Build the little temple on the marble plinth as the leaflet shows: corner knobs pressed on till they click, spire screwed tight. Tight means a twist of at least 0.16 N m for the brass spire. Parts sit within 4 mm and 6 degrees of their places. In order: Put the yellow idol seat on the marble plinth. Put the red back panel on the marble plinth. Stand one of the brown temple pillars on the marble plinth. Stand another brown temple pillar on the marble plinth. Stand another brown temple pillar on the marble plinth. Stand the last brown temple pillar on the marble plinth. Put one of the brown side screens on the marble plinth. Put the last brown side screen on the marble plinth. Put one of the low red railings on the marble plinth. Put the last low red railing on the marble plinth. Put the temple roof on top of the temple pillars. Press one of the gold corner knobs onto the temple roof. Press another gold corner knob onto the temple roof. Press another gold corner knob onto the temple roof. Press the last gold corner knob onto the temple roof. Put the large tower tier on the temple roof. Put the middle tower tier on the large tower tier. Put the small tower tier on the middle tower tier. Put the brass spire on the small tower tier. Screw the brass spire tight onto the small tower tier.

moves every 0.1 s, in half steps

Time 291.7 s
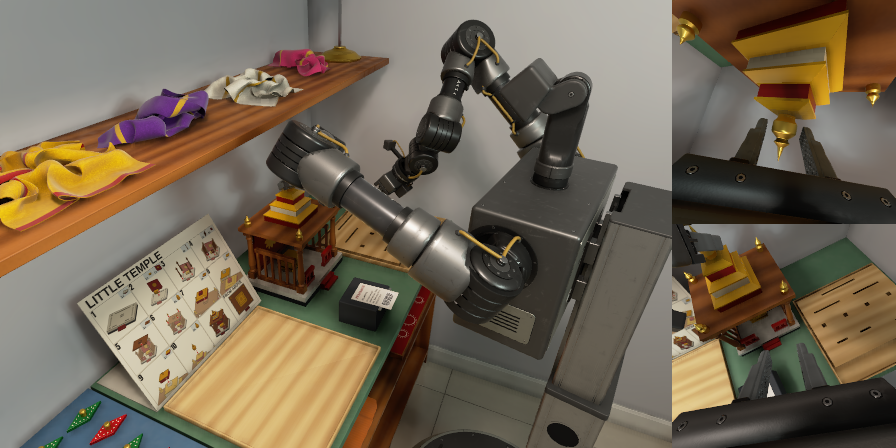C531 R527646528451577541564500577034e580548536 L467642545456557569416501446044e486577442

L499500497498458499500
L497500497500458500500
L497502497500458500500
L499500497497460501500
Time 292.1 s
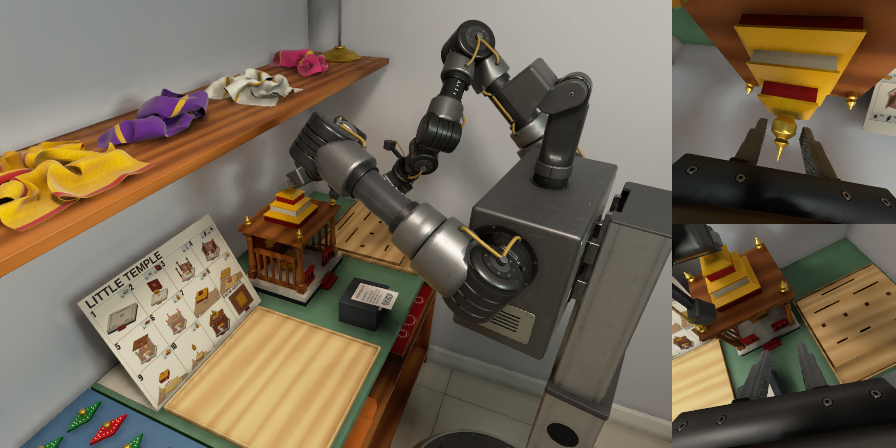C531 R527646528451577541564500577034e580548536 L466642544436557551438501421044e496578454

L499500497497464501500
L499502497498468499500
L501502498500480500500
hold
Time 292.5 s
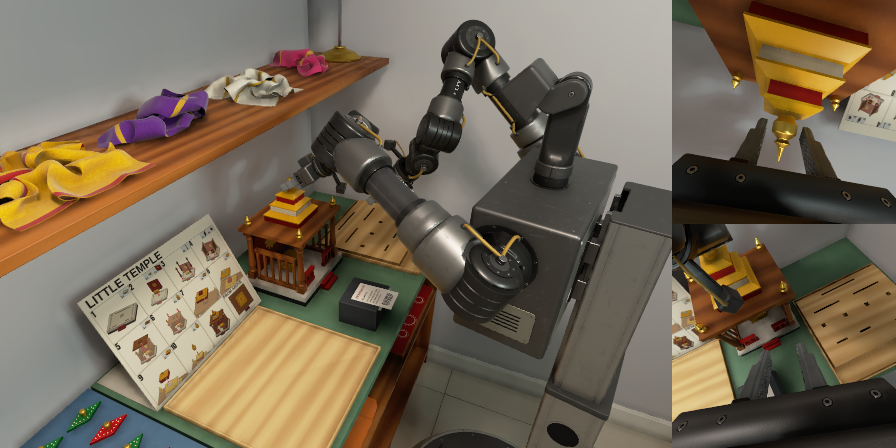C531 R527646528451577541564500577034e580548536 L466642544427558536456500410044e505581464

hold
L498500499500500500482
hold
hold
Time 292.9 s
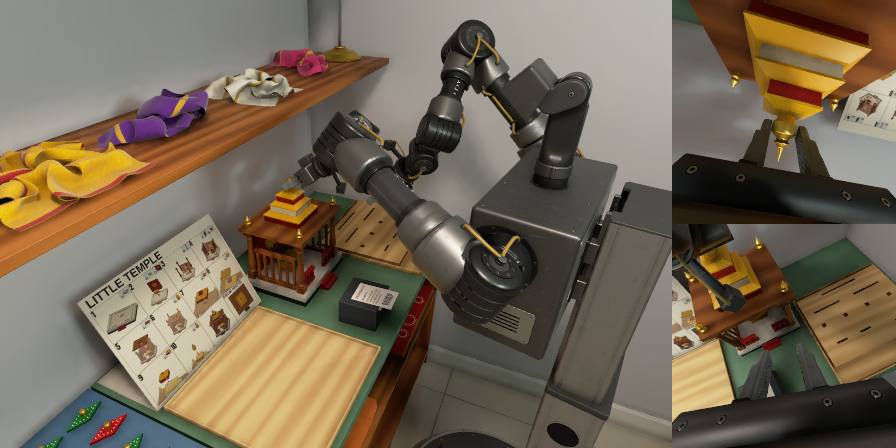C531 R527646528451577541564500577034e580548536 L466642544426558536457500410030e505581464

hold
L501500498500502500500
L500502500500512500495
L500504500498524499500
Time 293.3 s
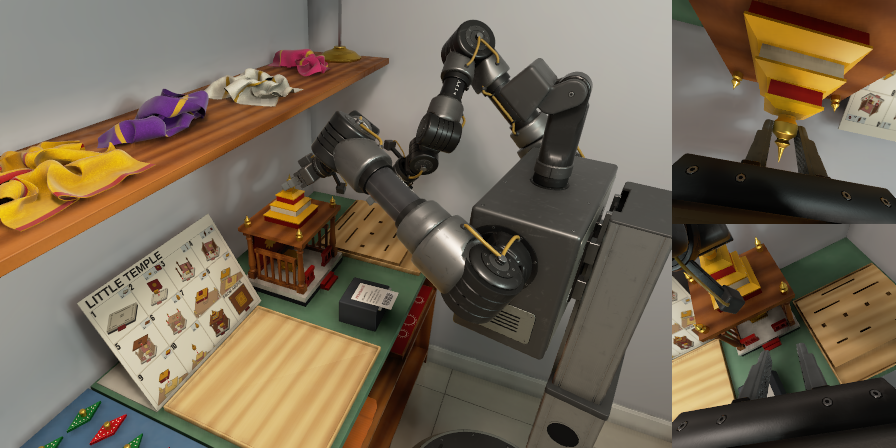C531 R527646528451577541564500577034e580548536 L466642544427557538454500411029e504580463

L502504501498532499500
L502504501500538500500
L502504501500542500500
L502504501498542499500e449490436
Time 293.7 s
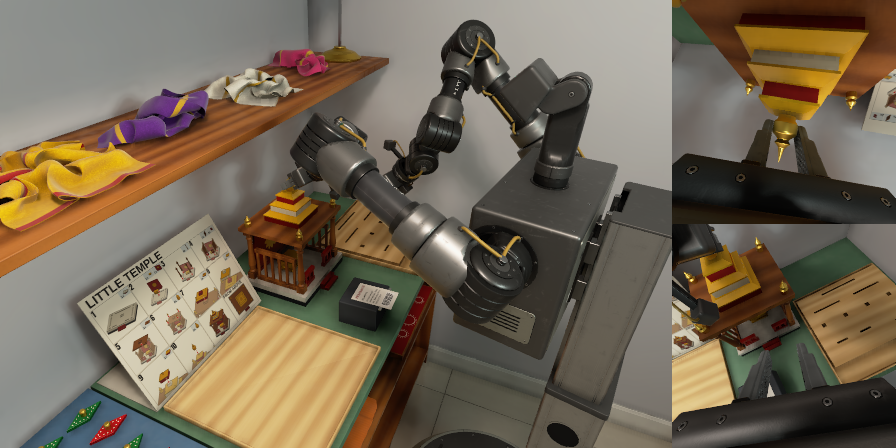C531 R527646528451577541564500577034e580548536 L466642545437557553436500423029e493578452

L502504501498542499500
L502504501498542499500
L502504501498542499500
L502504501498542499500
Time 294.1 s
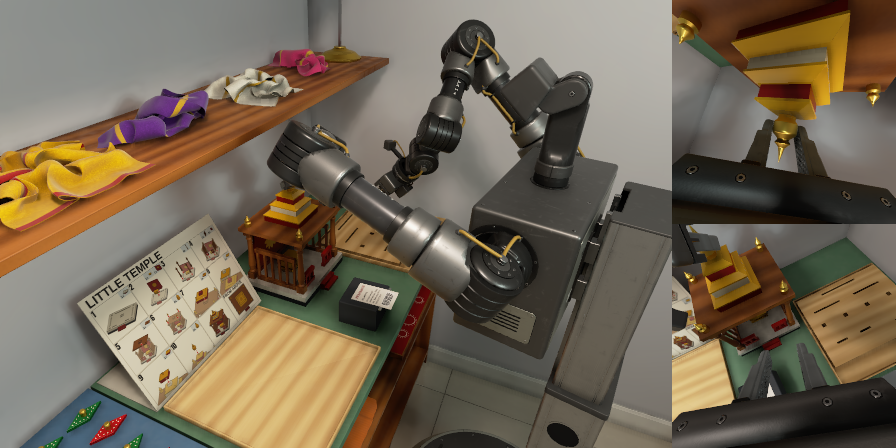C531 R527646528451577541564500577034e580547536 L467642545455557568416500445029e484578440

L503504499500542500500
L504504500500542500500
L504504500500544500500
L503504499498544499500
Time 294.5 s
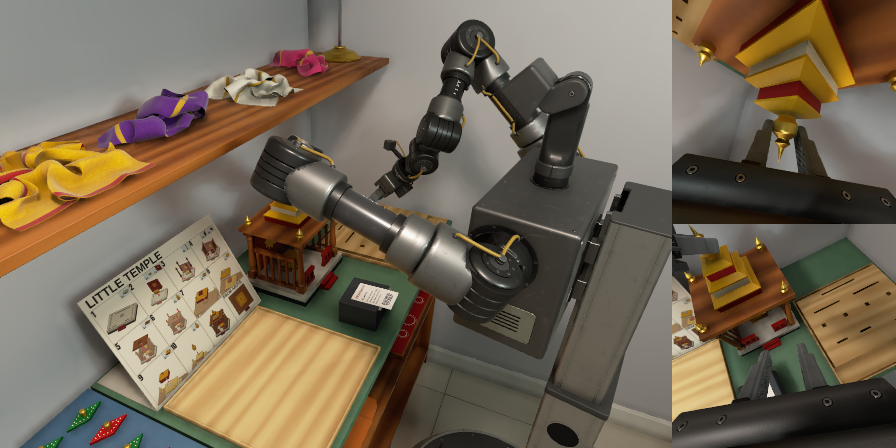C531 R527646528451577541564500577034e580547536 L468642545480557580403500476029e478582431

L503504499498542499500
L504504500499542502500e491514490
L503502499500540500500
L503502499500540500500
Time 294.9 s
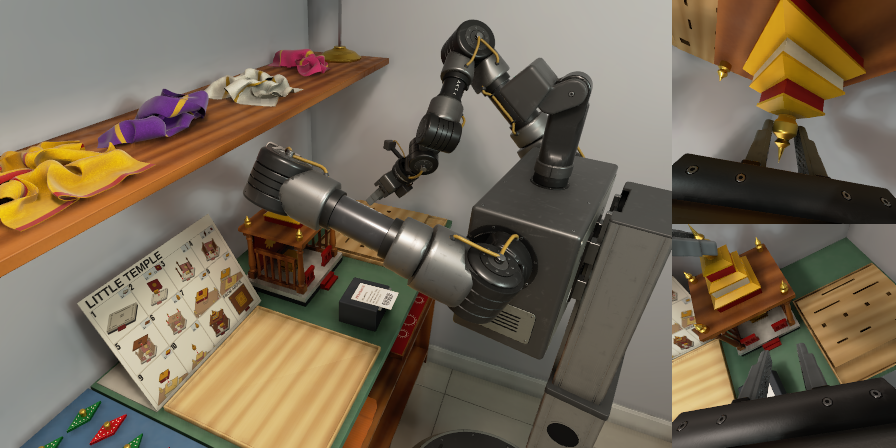C531 R527646528451577541564500577034e580547536 L468642546504558582400500505029e476585428

L503502499500542500500
L503502497499542502500
L503502497499540502500
L503502499500540500500
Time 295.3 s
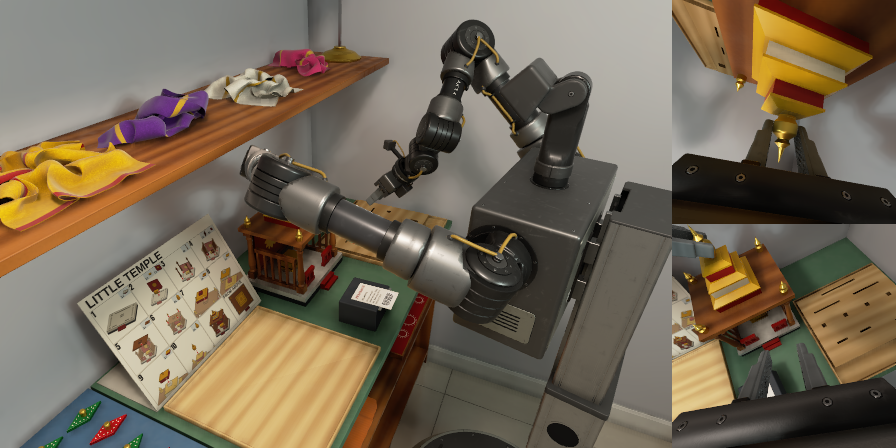C531 R527646528451577541564500577034e580547536 L469642545528558577406500534029e476589431

L504502500500542500500
L503502499500540500500
L503502499499536502500
L503502499499530502500
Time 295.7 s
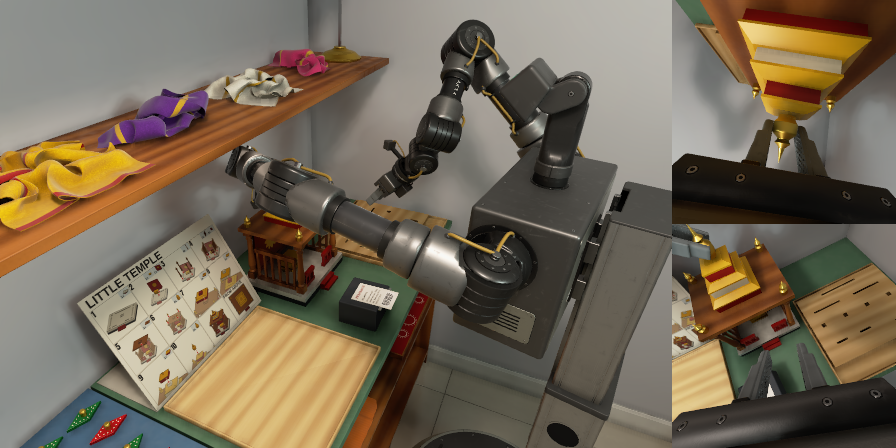C531 R527646528451577541564500577034e580547536 L469642545546558568417500556029e479596441

L502502501500518500500
L502502501
hold
hold
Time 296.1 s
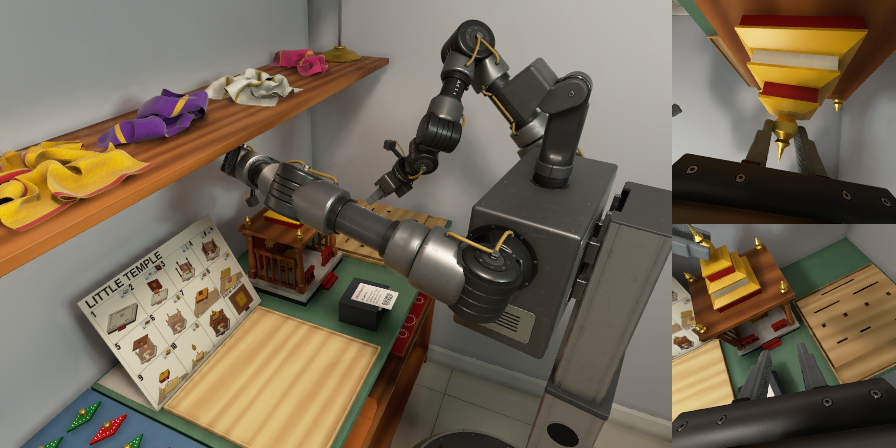C531 R527646528451577541564500577034e580547536 L470642545553558562424500565029e481599445

hold
hold
L500502500500500500514
L500500500500498500500
L500500500500488500500
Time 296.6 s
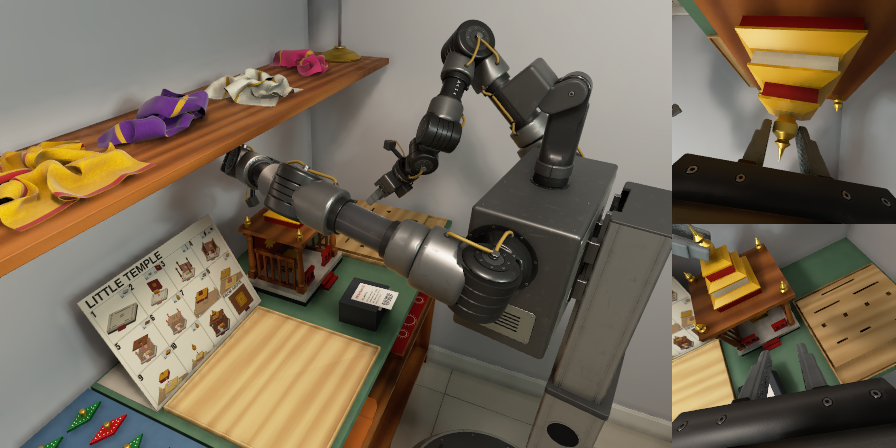C531 R527646528451577541564500577034e580547536 L470642545553558562424500565041e481599445

L499498502500478500500
L498498499500468500500
L498498499500462500500
L496498500500458500500
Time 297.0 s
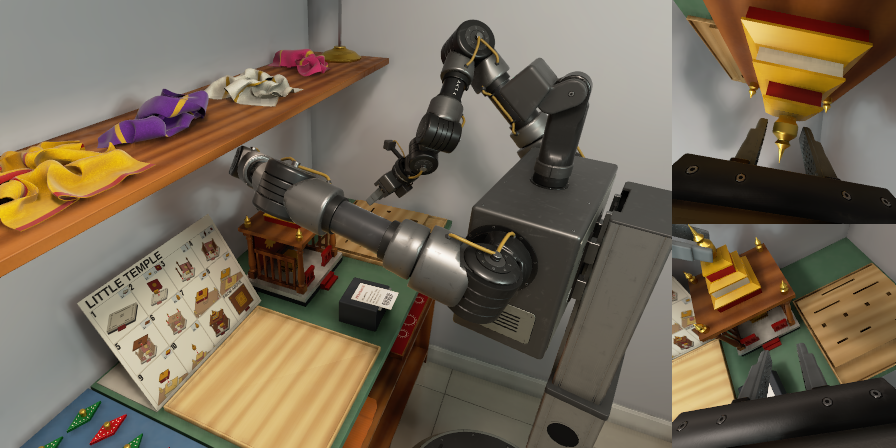C531 R527646528451577541564500577034e580547536 L469642545539558572412500548043e477593436

L497498501500458500500
L497498501499460502500
L496500500499460502500
L497500501500460500500
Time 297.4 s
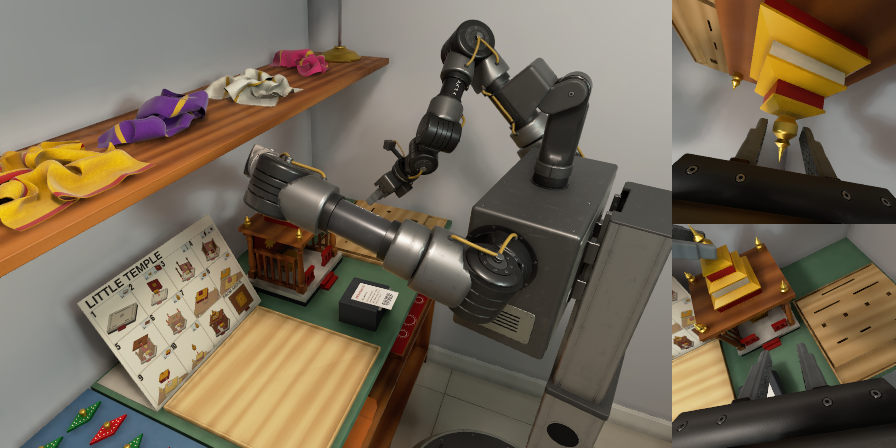C531 R527646528451577541564500577034e580547536 L469642545519558579403500523043e475587429

L498500499500458500500
L496498499500458500500e510474502
L496498500500460500500
L497500501500460500500
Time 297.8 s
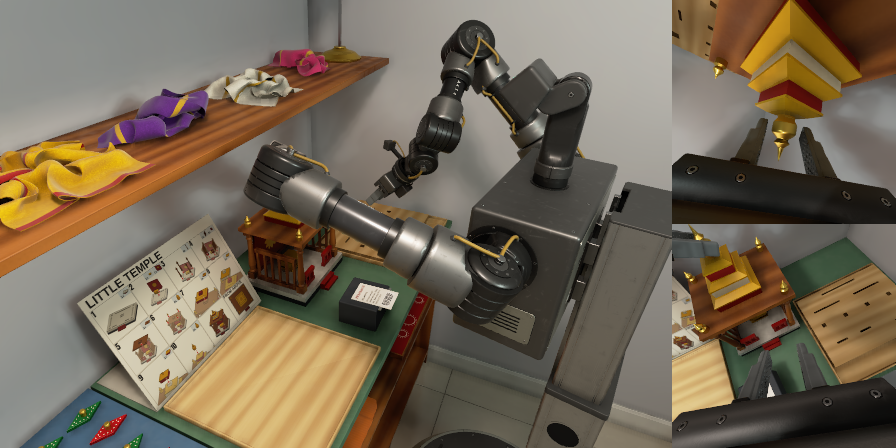C531 R527646528451577541564500577034e580548536 L468642545492558581400500491043e477583428

L497500501500458500500
L498502499500458500500
L498500499499458502500
L498498499499460502500
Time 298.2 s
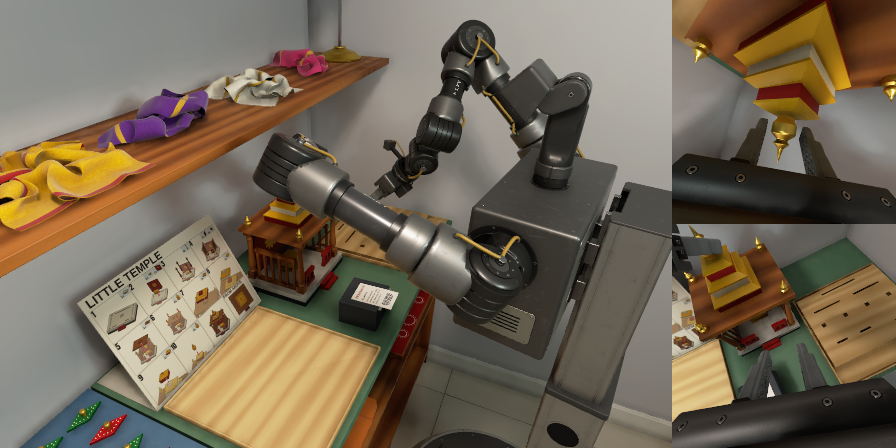C531 R527646528451577541564500577034e580548536 L467642545469558576408500462043e481580434

L498498499500460500500
L497500497500458500500
L497500497498458499500e547488562
L498500499498458499500
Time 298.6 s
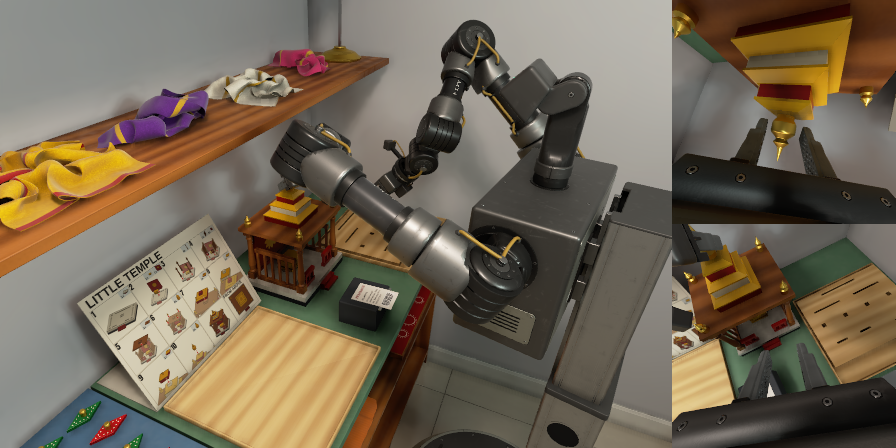C531 R527646528451577541564500577034e580548536 L466642545449558564422501437043e488577445

L498500499500458500500
L499500497499458502500
L499500497497458501500
L499502497498462499500
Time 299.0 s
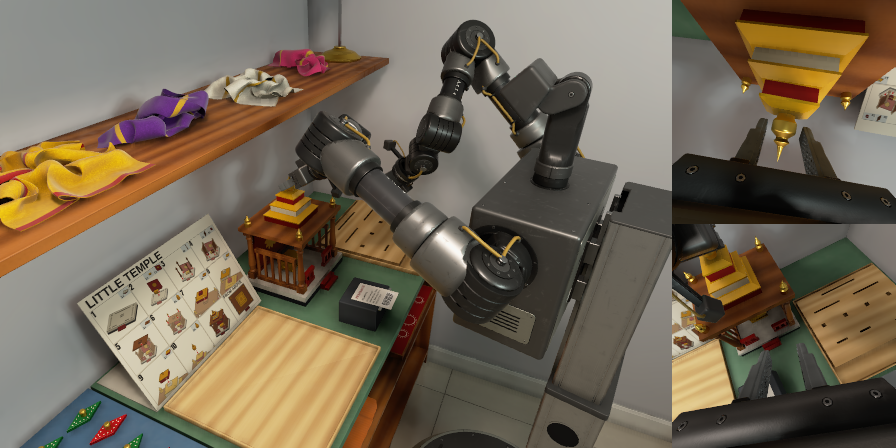C531 R527646528451577541564500577034e580548536 L466642544434557549441500419043e499579458

L499502497500470500500
L501502498500482500500
L501500498
hold
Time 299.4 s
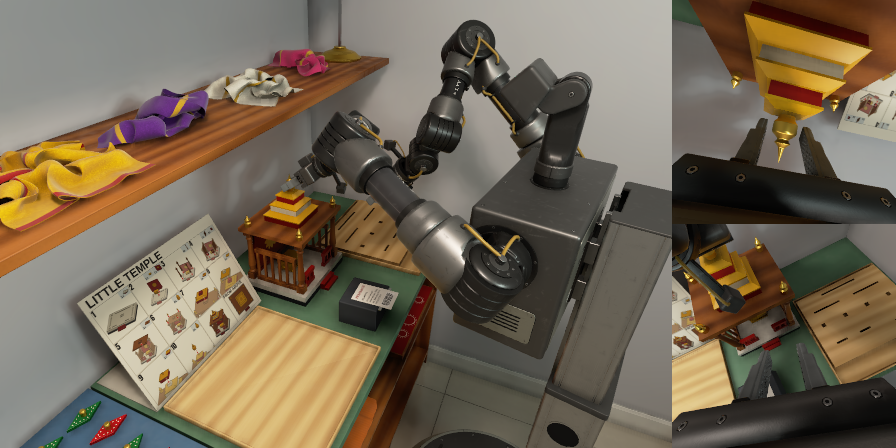C531 R527646528451577541564500577034e580548536 L466642544427558536456500410043e505581464

L500500500500500500482
L500500500
hold
hold
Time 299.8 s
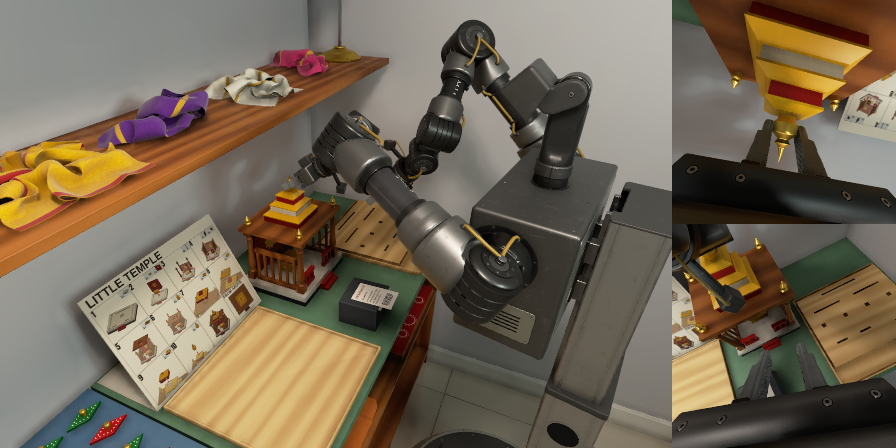C531 R527646528451577541564500577034e580548536 L466642544427558536456500410029e505581464

L500500500500502500500
L500502500500512500500
L500502500500522500495
L500502500500532500500
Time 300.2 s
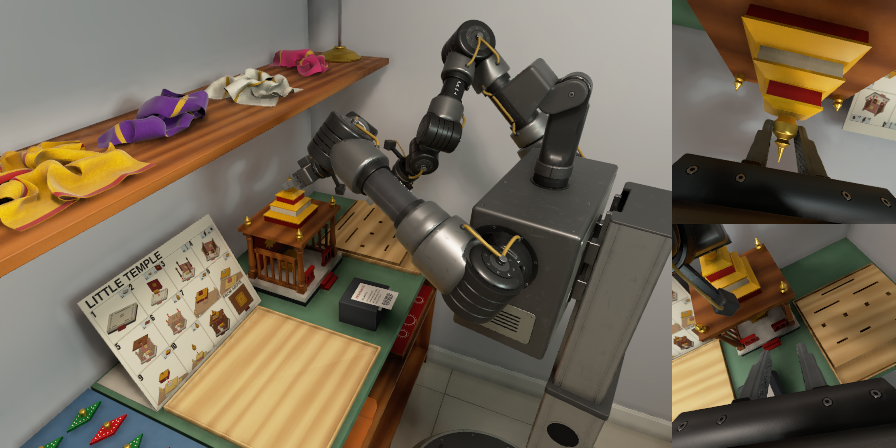C531 R527646528451577541564500577034e580548536 L466642544429558541450500414029e501580461

L502502501500538500500
L502502501500542500500e448486438
L502502501498542499500
L502502501498542499500
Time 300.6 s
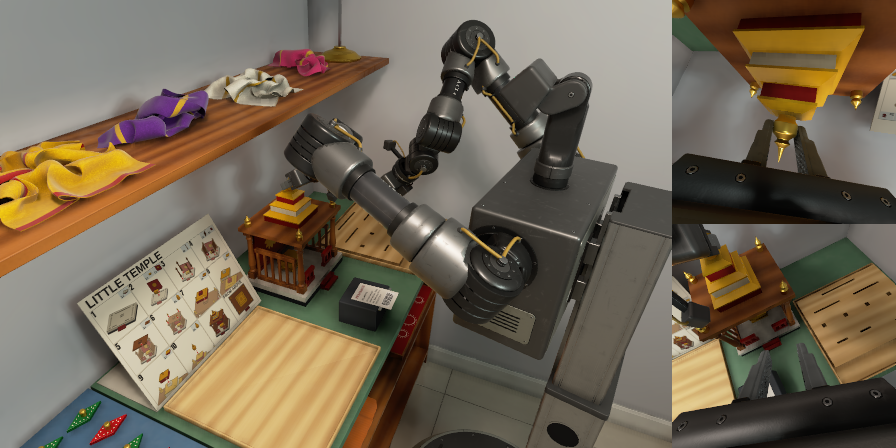C531 R527646528451577541564500577034e580548536 L467642545444557559428500431029e491577449

L502502501500542500500
L502502501500542500500
L502502501500542500500
L502502501500542500500
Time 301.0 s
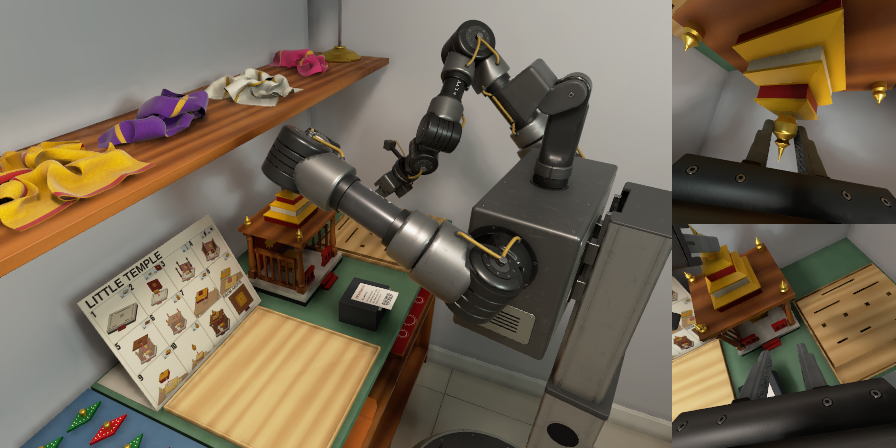C531 R527646528451577541564500577034e580548536 L467642545463557573411500455029e482579437

L503502499500542500500
L503502499499542502500
L503502499499542502500
L504502500498542499500
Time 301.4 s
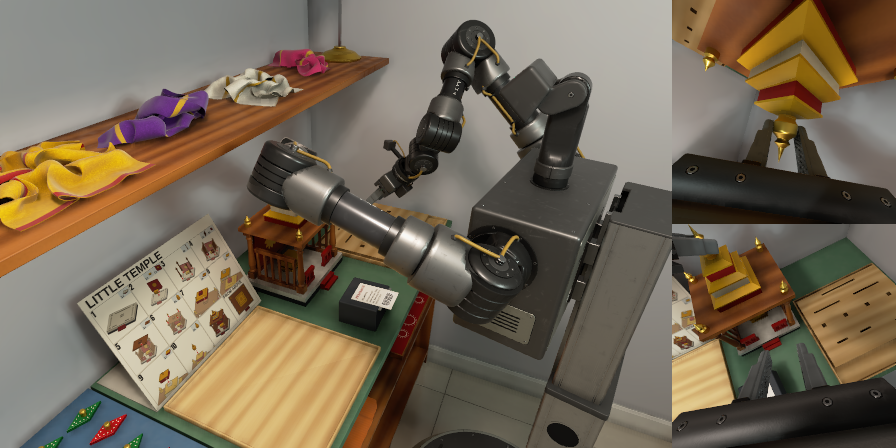C531 R527646528451577541564500577034e580548536 L468642545486557581401500483029e477583429

L504502500498542499500e491514490
L503502499500540500500
L503502499499540502500
L503502499499542502500
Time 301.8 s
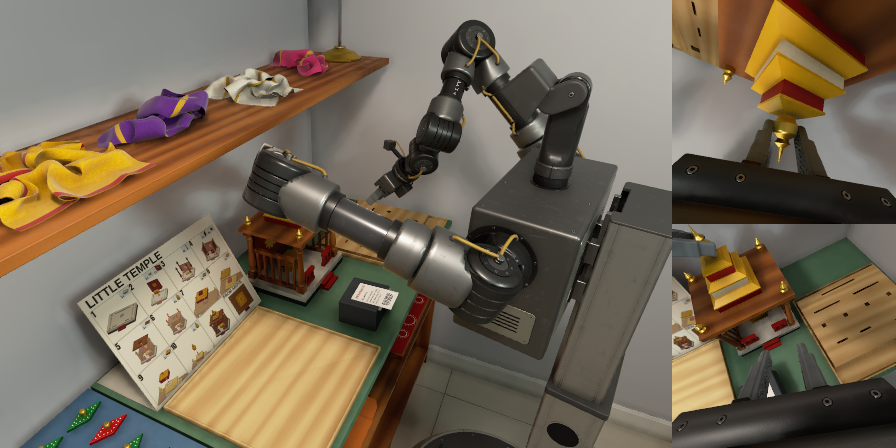C531 R527646528451577541564500577034e580548536 L468642545510558581401500512029e475586428

L503502499500542500500
L503502499500540500500
L504502500500540500500
L504502500499540502500
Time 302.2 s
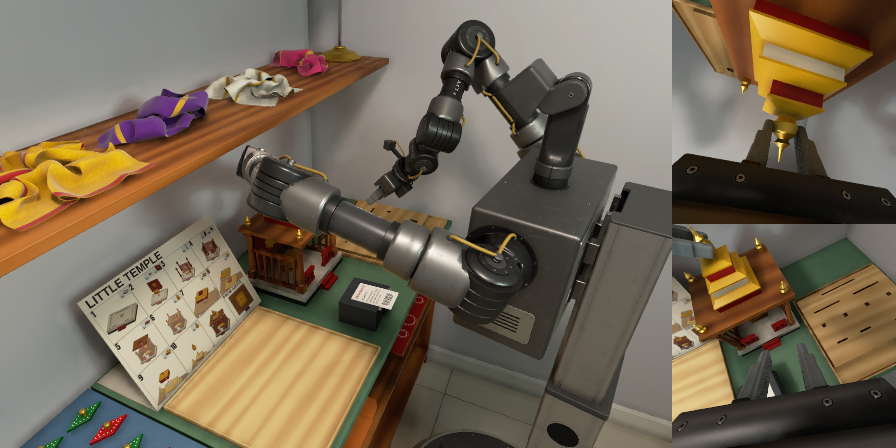C531 R527646528451577541564500577034e580548536 L469642545531558576407500538029e476591433

L503502499499540502500
L503502499500536500500
L503502499500530500500
L503502499502518501500
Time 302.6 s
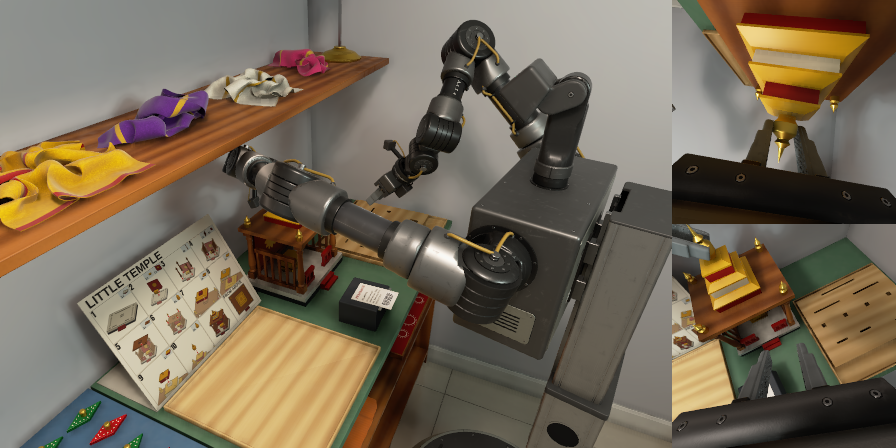C531 R527646528451577541564500577034e580548536 L469642545551558563422500563029e480598444

L502502501
hold
hold
hold
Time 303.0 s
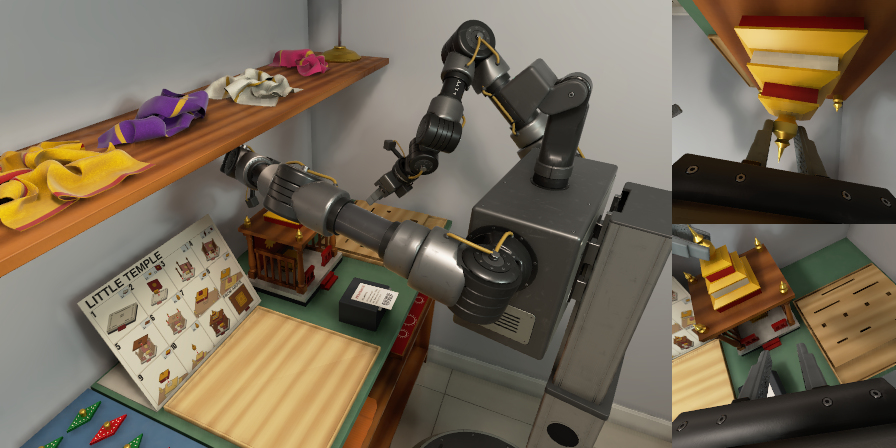C531 R527646528451577541564500577034e580548536 L470642545553557562424500565029e481599445

L502500501497500501515
L502500501497498501500
L499500502500488500500
L497498501502476501500
